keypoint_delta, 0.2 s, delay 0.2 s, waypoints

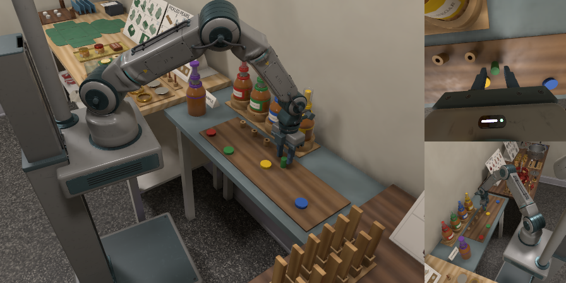R 240 761 887, 1 100 0, 55 -1 -83, 39. Base. Camera 816, -1 61 79, 100 2 0

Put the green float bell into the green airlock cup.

R501502499498500502498501502 B500500500
